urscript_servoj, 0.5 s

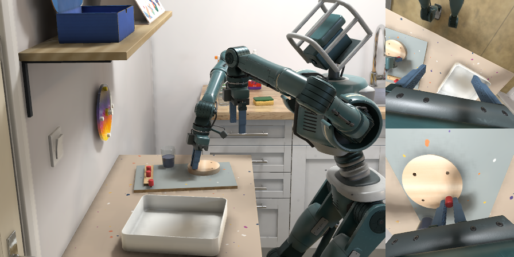R joints 113 27 -124 101 -84 59 -114, 499 -116 46, 21 2 -98, -5 100 1, 16. L joints 127 41 -97 101 -59 101 -118, 403 166 276, 0 0 -100, 0 100 0, 110. Torso joints 354. Base. Camera 779 1783 766, -14 -95 -29, -99 15 -2
servoj([1.9803, 0.4736, -2.1709, 1.7553, -1.4648, 1.0258, -1.9939]) # right
rq_move(217) # right
servoj([2.2156, 0.7074, -1.6992, 1.7630, -1.0328, 1.7643, -2.0623]) # left
rq_move(0) # left
set_torso([0.354])
set_base([0.000, 0.000, 0.0000])

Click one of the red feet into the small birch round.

servoj([1.9795, 0.4845, -2.1477, 1.7591, -1.4612, 1.0527, -1.9991]) # right
rq_move(255) # right
set_base([0.000, 0.000, -0.0002])
